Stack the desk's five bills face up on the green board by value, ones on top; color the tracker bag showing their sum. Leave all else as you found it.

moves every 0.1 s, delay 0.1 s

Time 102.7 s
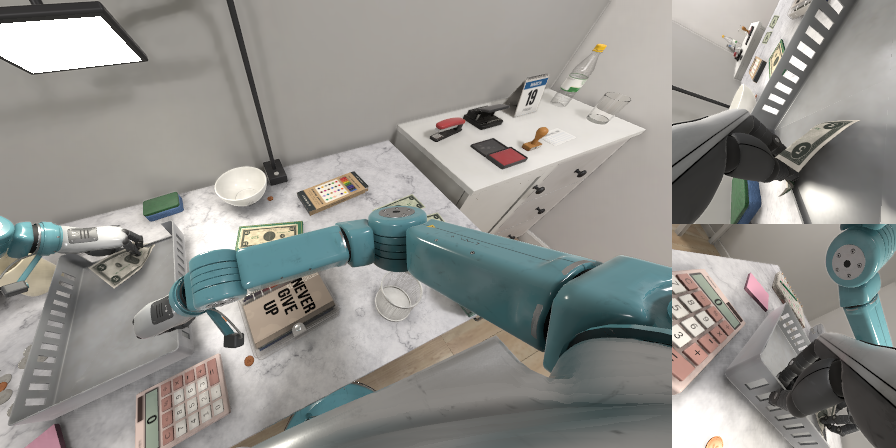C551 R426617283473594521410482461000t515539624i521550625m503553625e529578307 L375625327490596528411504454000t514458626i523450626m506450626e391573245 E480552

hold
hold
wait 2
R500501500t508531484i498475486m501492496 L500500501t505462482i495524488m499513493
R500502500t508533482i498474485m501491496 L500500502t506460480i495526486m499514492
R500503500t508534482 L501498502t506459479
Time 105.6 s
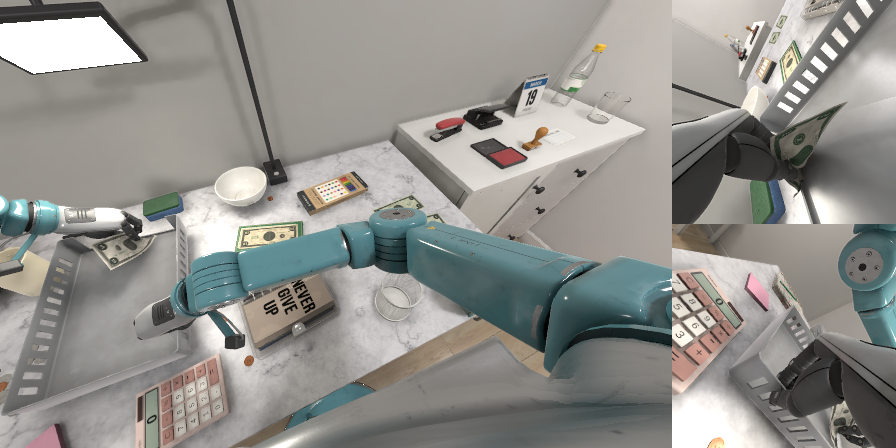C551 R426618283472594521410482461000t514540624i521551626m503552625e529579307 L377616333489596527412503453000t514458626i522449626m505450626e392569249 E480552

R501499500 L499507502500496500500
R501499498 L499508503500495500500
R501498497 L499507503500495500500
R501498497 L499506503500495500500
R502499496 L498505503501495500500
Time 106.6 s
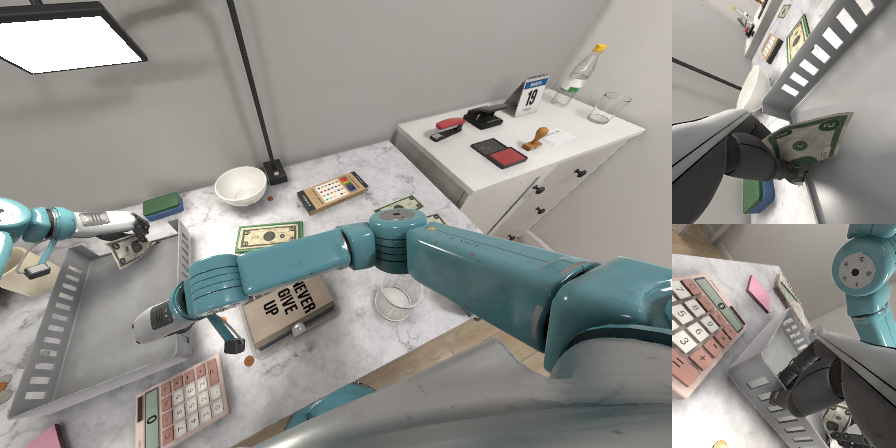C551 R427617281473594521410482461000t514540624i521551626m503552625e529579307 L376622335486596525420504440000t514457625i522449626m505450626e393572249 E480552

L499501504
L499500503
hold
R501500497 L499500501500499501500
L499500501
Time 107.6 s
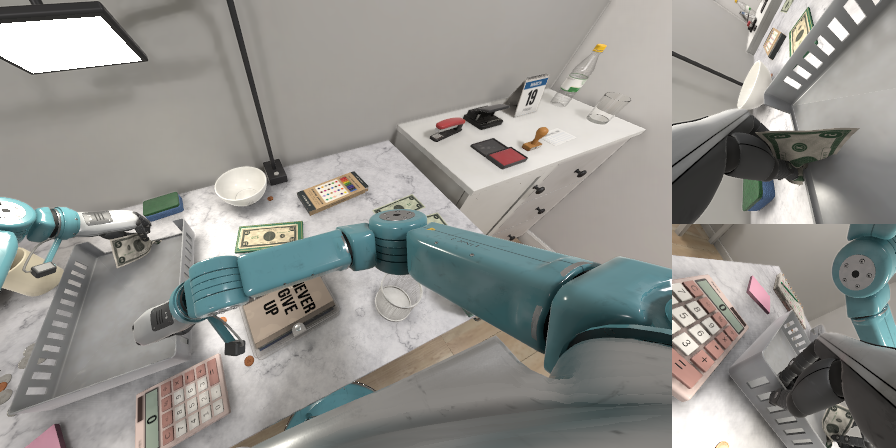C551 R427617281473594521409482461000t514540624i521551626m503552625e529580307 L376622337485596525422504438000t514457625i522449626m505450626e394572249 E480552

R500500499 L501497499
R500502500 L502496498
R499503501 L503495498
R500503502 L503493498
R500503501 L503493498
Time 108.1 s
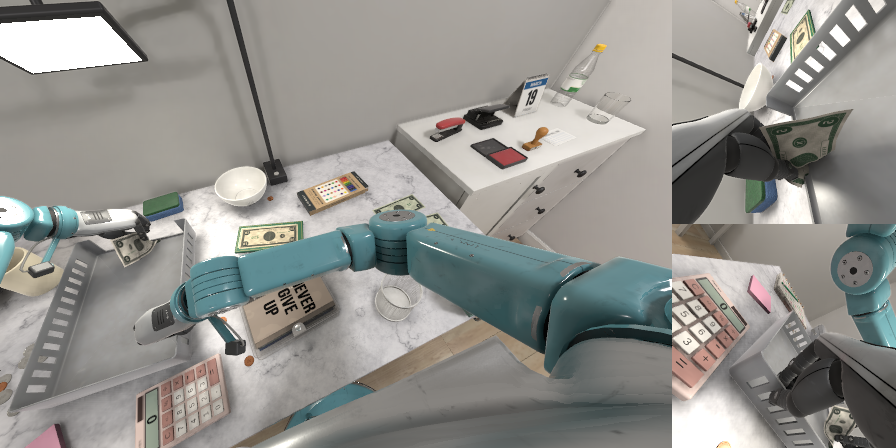C551 R427618281473594521410482461000t515540624i521551626m503552625e529580306 L377620336484596525422503438000t514457625i522449626m505450626e393573248 E480552

R500504501 L503493499
R500505501 L502493500
L501492500
L501492501
L501492501
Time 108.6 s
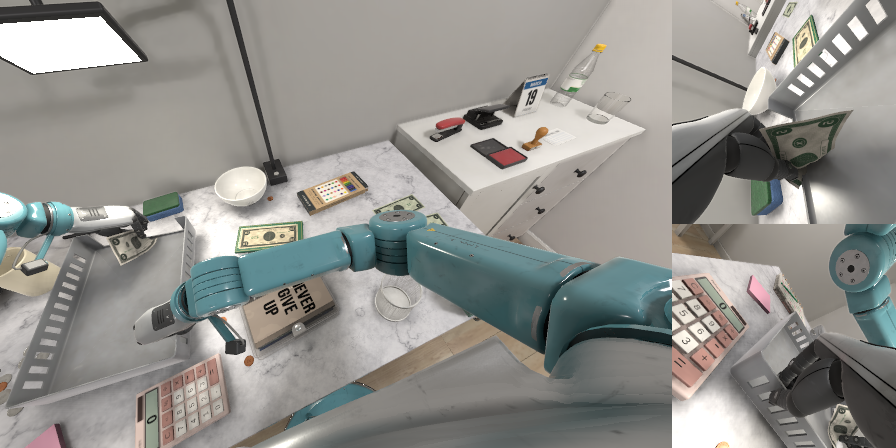C551 R427618281472594521410482461000t515540624i521551626m503551625e529580306 L378617336484596525422503438000t514457625i522449626m505450626e392573246 E480552

L500493500
hold
hold
L500499501
hold
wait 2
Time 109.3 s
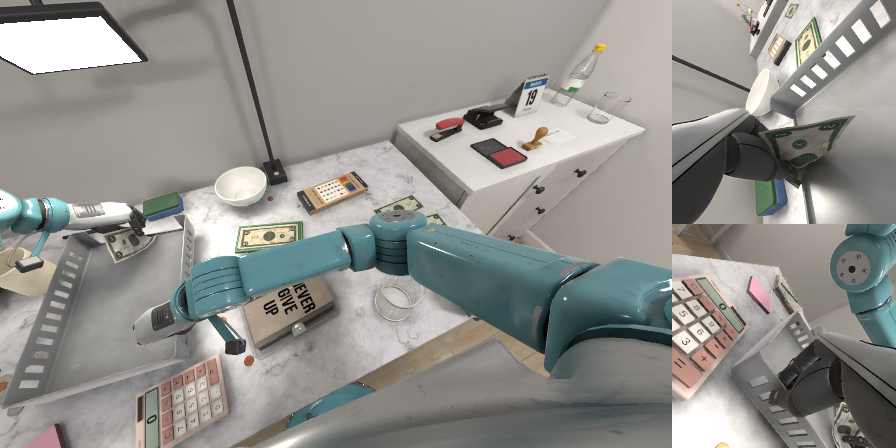C551 R427618281472594521410481461000t515540624i521551626m503551625e529580307 L378615336484596525422503438000t514457625i522449626m505450626e391572246 E480552

Rt508533482i498471484
L500500500
L500503500
L500506500
L500508500
L500509500
L500509500
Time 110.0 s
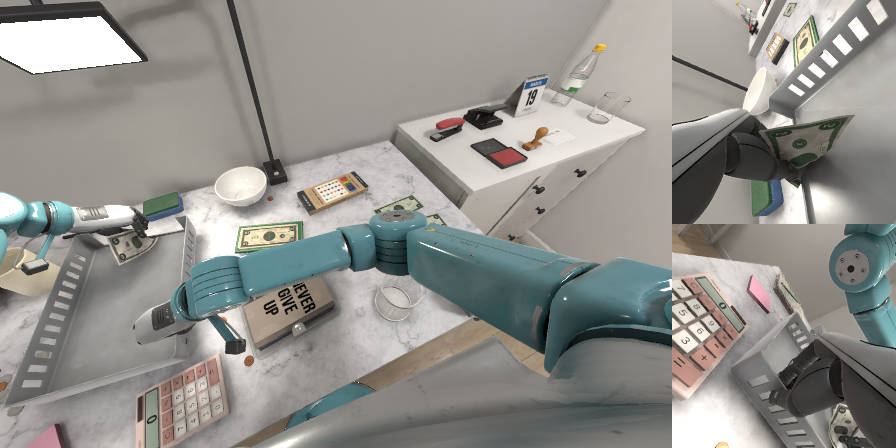C551 R427618281472594521410482461000t515540624i521552626m503552625e529580306 L378618336484596525422503438000t514457625i522449626m505450626e392573246 E480552

R501506500t504517493i499484493m501496498 L500508500
Rt500499500i500499500m500499500 L500507500
Ri501501500m500501500 L500505500
Rt501499500i501502500m500501500
Rt501499500i500502500m500502500
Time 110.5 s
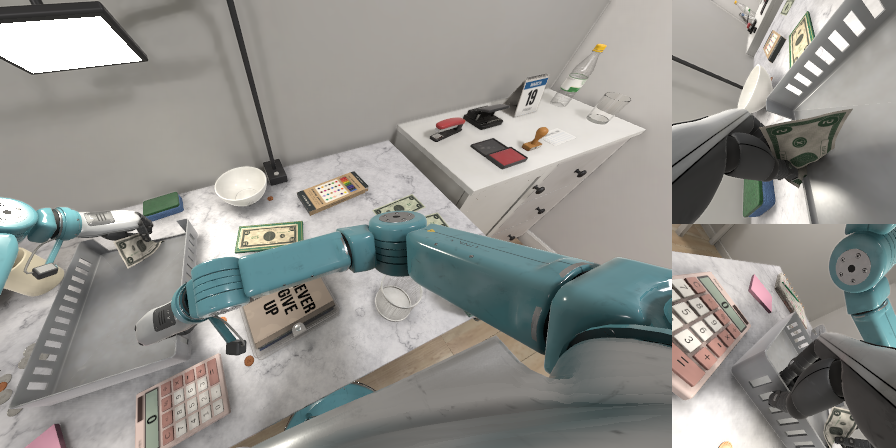C551 R427619281472594521410482461000t515538624i521553626m503553625e529580306 L378621336484596525422503438000t514457625i522449626m505450626e393574247 E480552

Rt500498500i500502500m500503500
R500498500t500491500i500513500m500510499
R500496500t500492500i500509499m500508500
R500491500t500496500i500506499
R500486500e498490506
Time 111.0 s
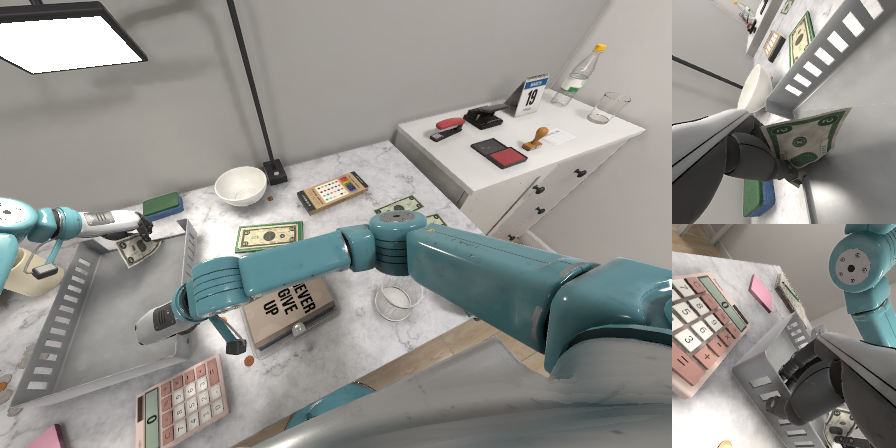C551 R427618281473594521410482461017t515530624i520563626m503562625e529580306 L378621336484596525422503438000t514457625i522449626m505450626e393574247 E480552

R500483500m501501500e496482510
R500481500e496481511
R500483500e497486508
R500487500
R499492500i501499500
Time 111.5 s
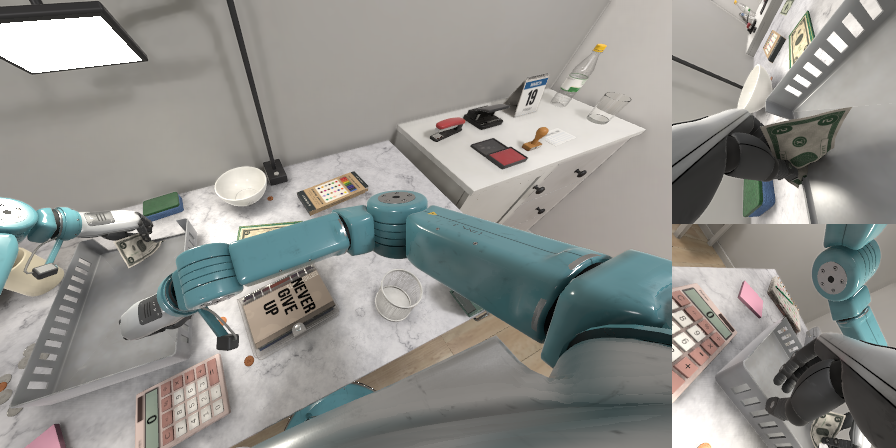C551 R427609281473594521410482461017t515531624i520563625m504563625e528572311 L378621336484596525422503438000t514457625i522449626m505450626e393574247 E480552

R500496500
R500499500
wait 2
R501500500
R502500501 L502499501 B500502500
R504500502 L504499502 B500504500
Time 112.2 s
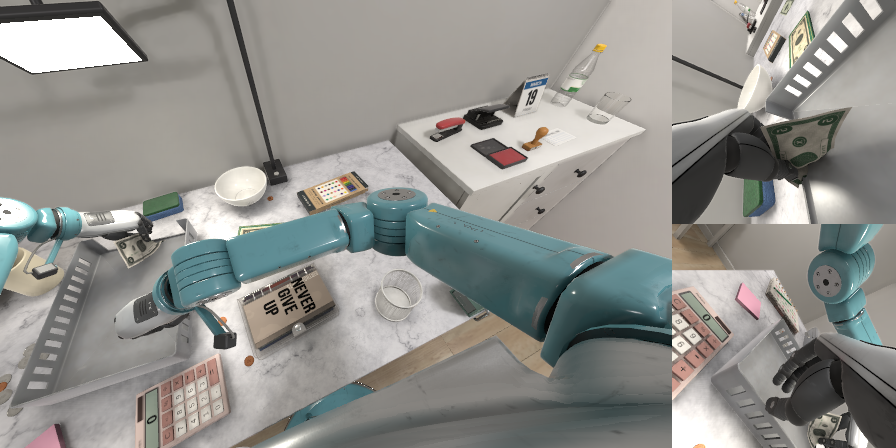C551 R427608281473594521410482461017t515531624i521562625m504563625e527572311 L378621336484596525422503438000t514457625i522449626m505450626e393574247 E480552

R506500503 L506500503 B500506500
R508500503 L508500503 B500508500
R510500504 L510500504 B499510500
R511501504 L511500505 B499512500
R512500505 L513500505 B499513500
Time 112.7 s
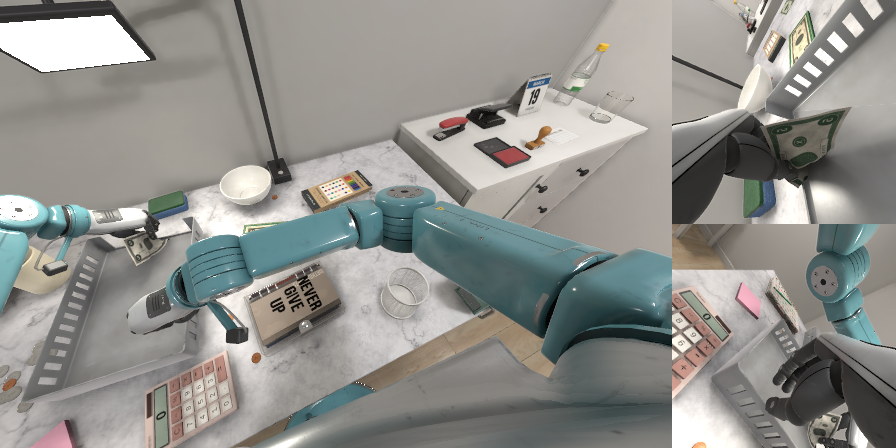C551 R432608283473594521410482461017t515531624i521562625m504563625e532572313 L383621338484596525422503438000t514457625i522449626m505450626e394575247 E480552

R513500506 L514500506 B500514500
R514500506 L515500506 B500515500
R515500506 L515500506 B500515500
R515500506 L515500506e502500502 B499515501
R516500506 L516499507 B499515501
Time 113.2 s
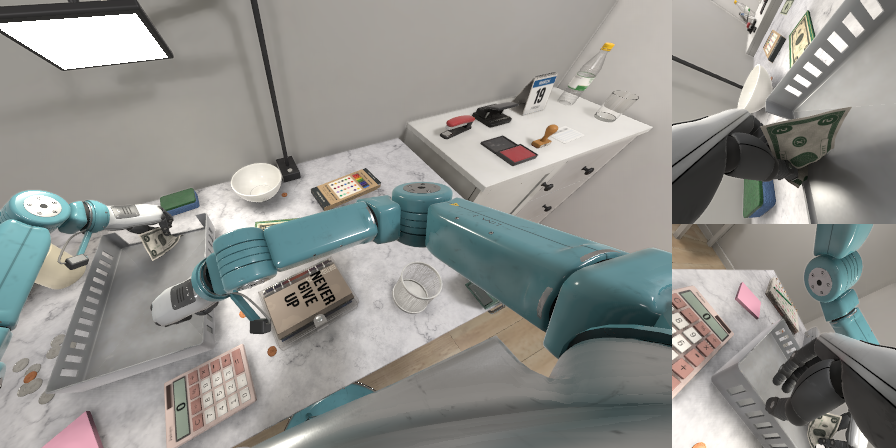C551 R439608286473594521410482461017t515531624i521562625m504563625e539572316 L390621341484596525422503438000t514457625i522449626m505450626e397577249 E480552

R515500506 L515499506 B499516500
R514500507 L515500506 B499515500
R513500506 L514500506 B500514500
R513500505 L513499505 B500513500
R512500505 L511499505 B500512500
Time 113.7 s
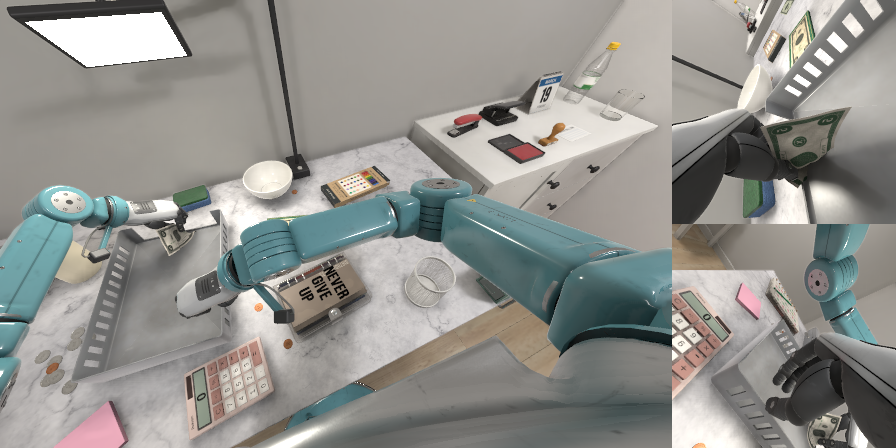C551 R446608289472594521410482461017t515531624i521562625m504563625e547572318 L398621344484596525422503438000t514457625i522449626m505450626e398577250 E480552

R510500504 L510500504 B499510500
R508500503 L508499504 B499508500
R507500503 L506499502 B500506500
R504500502 L504499502 B500504500
R502500501
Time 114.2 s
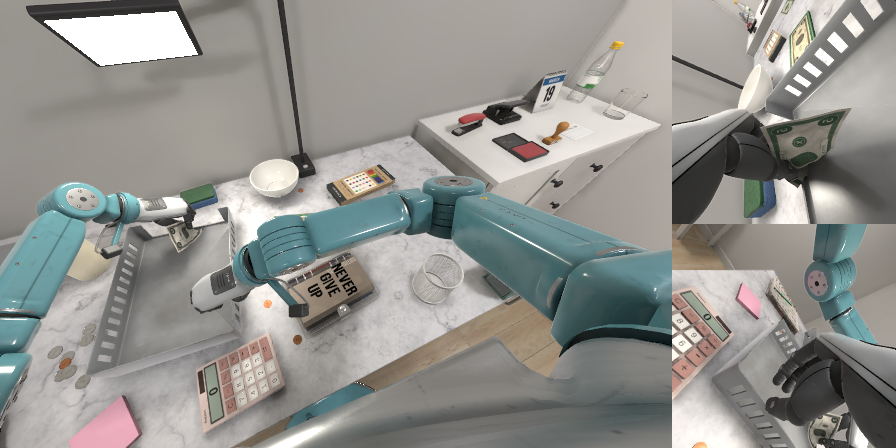C551 R451608291473594521410482461017t515531624i521562625m504563625e552572319 L402621346484596525422503438000t514457625i522449626m505450626e400578252 E480552

R501500500 L501500500
hold
L500500500
hold
hold
hold
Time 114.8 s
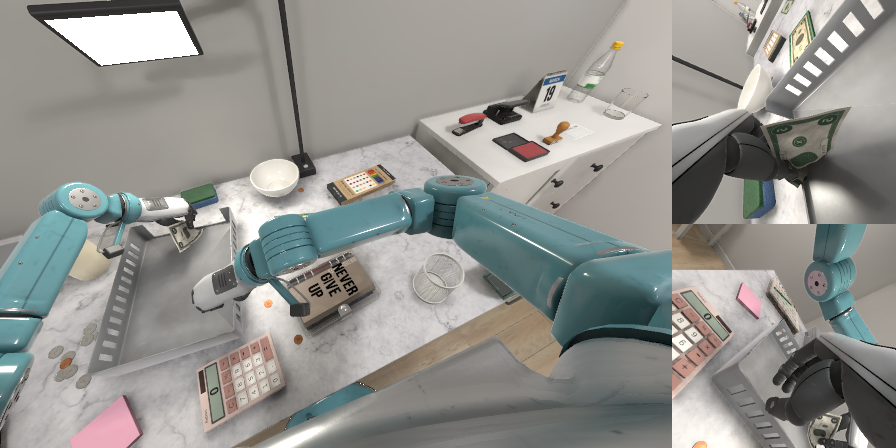C551 R451608291473594521410482461017t515531624i521562625m504563625e552572319 L402621346484596525422503438000t514457625i522449626m505450626e400578252 E480552

R495499505500505499500
R489499511499510497500
R482498518498517495500
R477498523499522494500
R473498527499525494500
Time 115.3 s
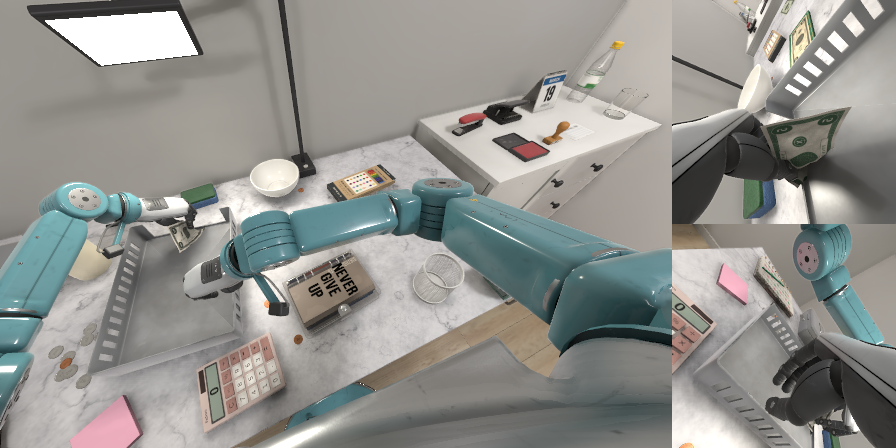C551 R446608297482596523403487478017t515531624i521562625m504563625e547572318 L402621346484596525422503438000t514457625i522449626m505450626e400578252 E480552

R471499530498525493500
R471504534498524493500e462489490
R473511537498521494500e465480493
R476518539498515496500e472476496
R480522538498510498500e478485494
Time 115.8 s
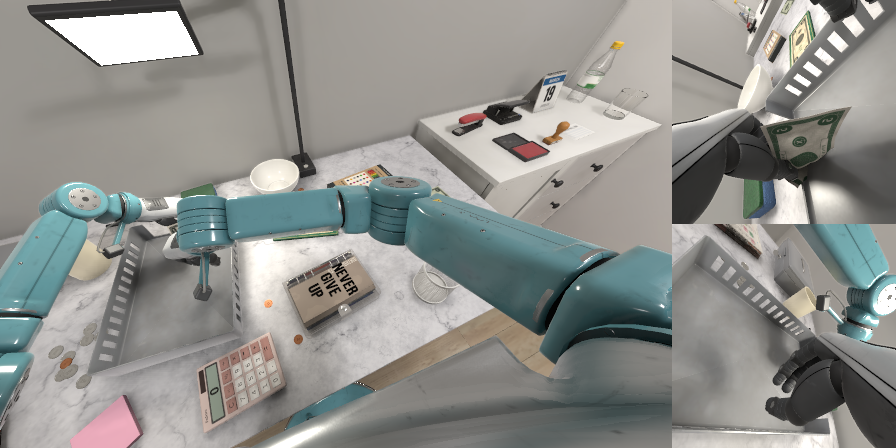C551 R432611314504597522402499520017t515531624i521562625m504563625e527567313 L402621346484596525422503438000t514457625i522449626m505450626e400578252 E480552

R486522532499506499500e484497491
R491521523499503500500e488503491
R495518515
R497517510500501500500
R498516508
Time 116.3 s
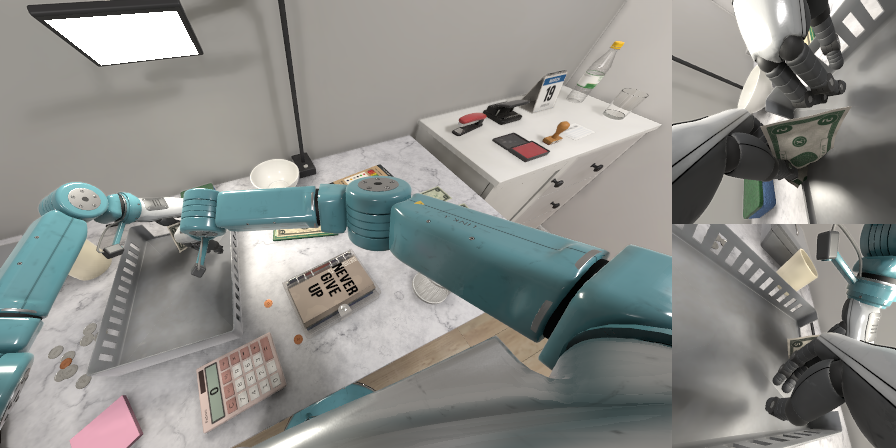C551 R426621327507598519404502528017t515531624i521562625m504563625e518564309 L402621346484596525422503438000t514457625i522449626m505450626e400578252 E480552

R499514506
R500509503
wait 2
Ri500501500
hold
R500501500i499501500
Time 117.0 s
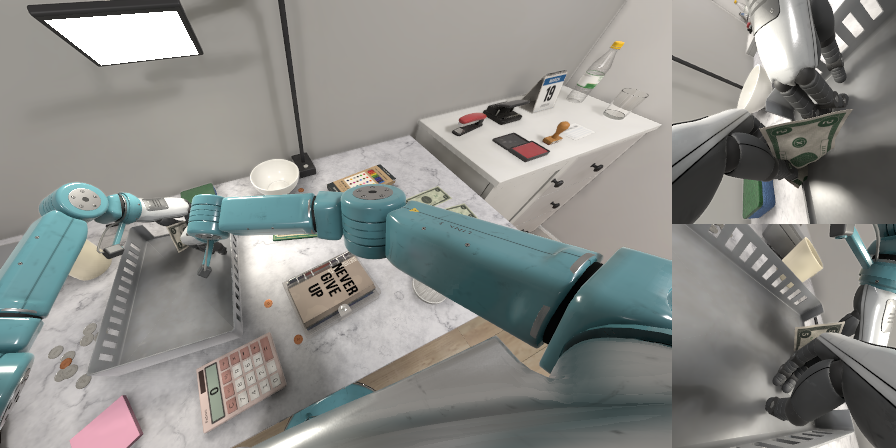C551 R426626329507598520404502528017t515531624i521562625m504563625e517566307 L402622346484596525422503438000t514457625i522449626m505450626e400578252 E480552

R500503500
R500504500i500502501
R501506500i500502501
R501507500
R501509500i500503501
R501510500i501504501
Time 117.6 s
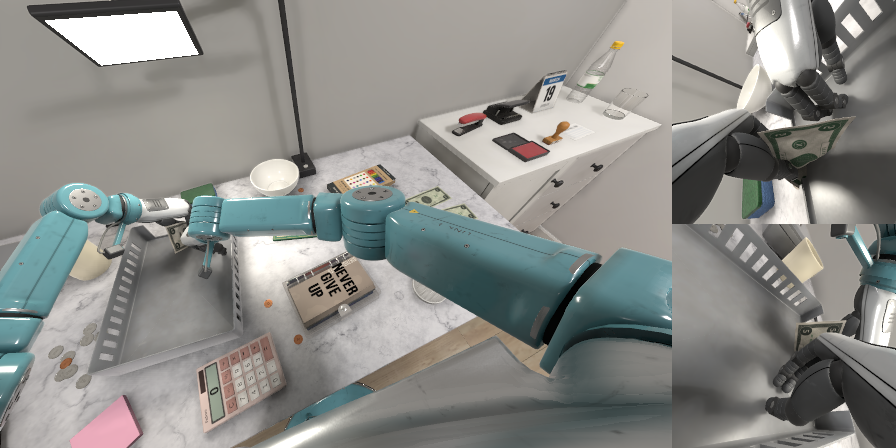C551 R425627329507598520404501528016t515531624i520561625m504563625e517567307 L402622346484596525422503438000t514457625i522449626m505450626e400578252 E480552

Ri501506502
R500500500500500500500 L500500500
Ri501508503
Ri501507502
hold
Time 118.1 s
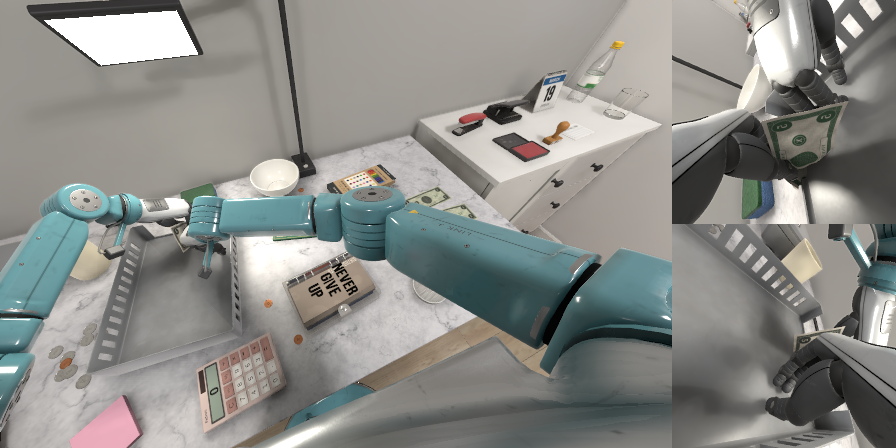C551 R425626329506598520404500528017t515531624i521562625m504563625e517567306 L402622346484596525422503438000t514457625i522449626m505450626e400578252 E480552

R500502500i501506501 L500499500
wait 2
R500503500
R500504500i501504501
R500505500 L500498500
hold
R501507500
L500497500
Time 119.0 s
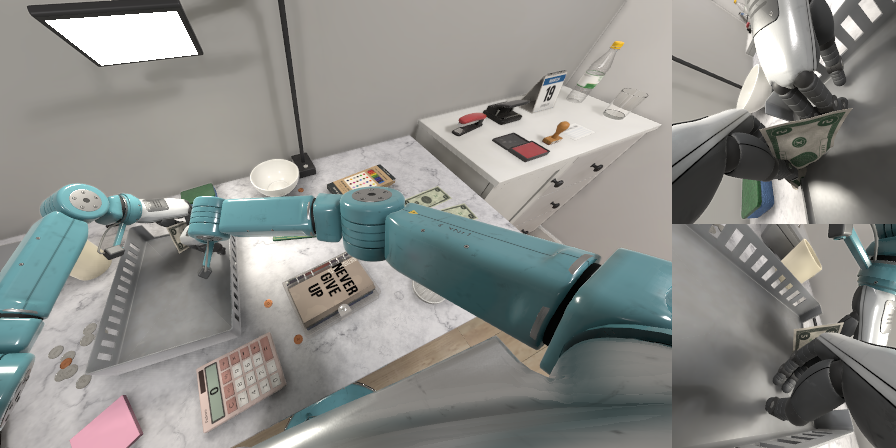C551 R425626329505598520404500528017t515531624i522563625m504563625e517567306 L402622346484596525422503438000t514457625i522449626m505450626e400578252 E480552

R501507499i500505502
hold
Ri500506502
hold
Ri501507502
Ri501508502
hold
R502508500
Ri501508502 L500497501
R502509500i501509502 L500496501
hold
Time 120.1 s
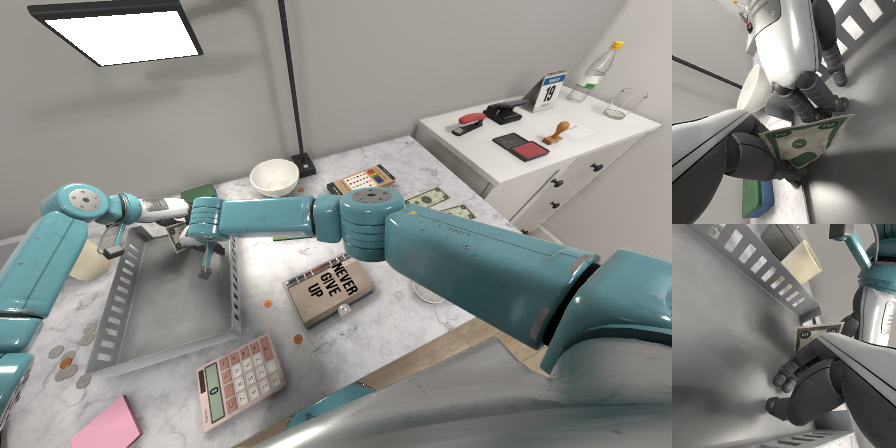C551 R424626329505598520404499528016t515531624i521561625m504563625e516567306 L402622346484596525422503438000t514457625i522449626m505450626e400578252 E480552

R503510500 L501496500
Ri501510502 L500495500
R503511500 L500495500
hold
Ri501511502 L500495501m500515491
hold
Ri501511503
Ri501511503
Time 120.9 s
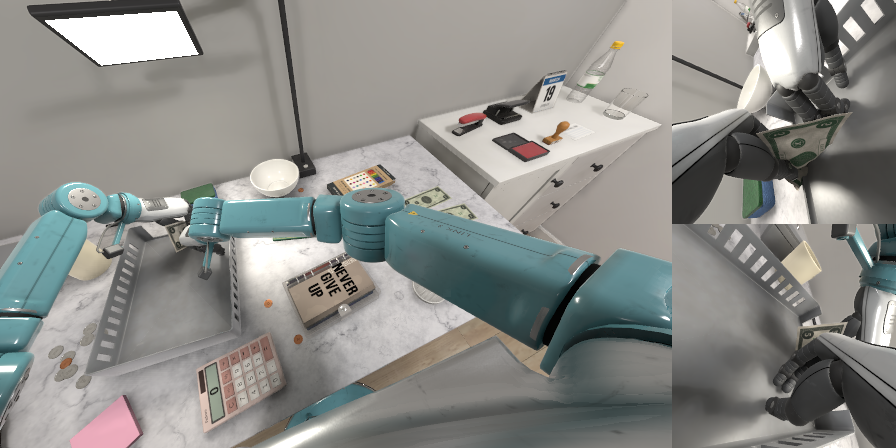C551 R424627329504598520404499528016t515531624i521562624m504563625e517567306 L402622346484596525422503438000t514457625i522449626m504450627e400578252 E480552

Rt501503500i500504502m500499500
Rt500500501i500503501
Rt500499500
Rt500498500
Ri501505502m500501500
hold
R504511500
R504512500i502507502 L500495500
Rt501498501 L500494500
R504513500i502508503
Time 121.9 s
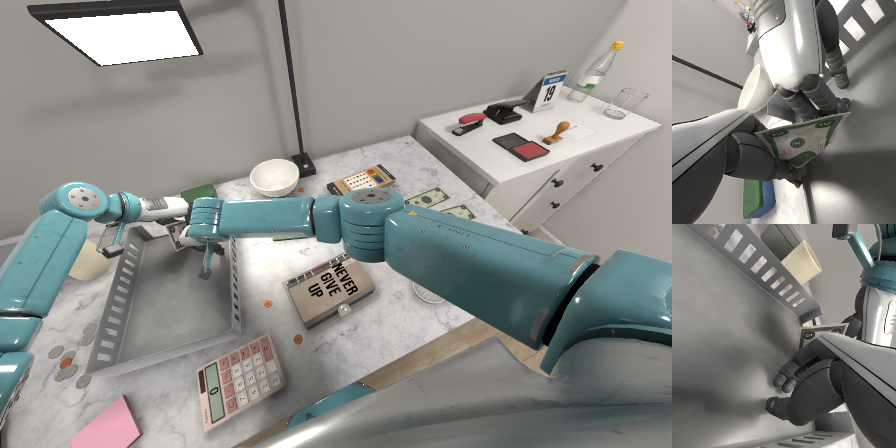C551 R424627329504598520404498528015t515531624i521560624m504563625e516567306 L402621346484596525422503438000t514457625i522449626m504450627e400578252 E480552

Rt500498501 L500494500
R504514500i501509503 L500493500
R504515500i501510503
Ri501511503
Ri501512503
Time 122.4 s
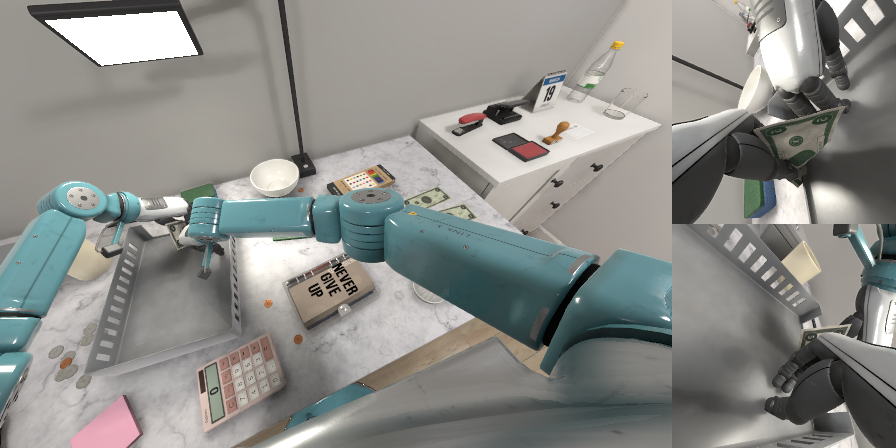C551 R424626329504598520404498528016t515531625i521559625m504563625e516567306 L402621346484596525422503438000t514457625i522449626m504450627e399578252 E480552

Ri502513503
hold
Ri502514503
Rt500498500i502515503
hold
Ri502516503
hold
Ri501517503
hold
Ri501517503
Ri502517504
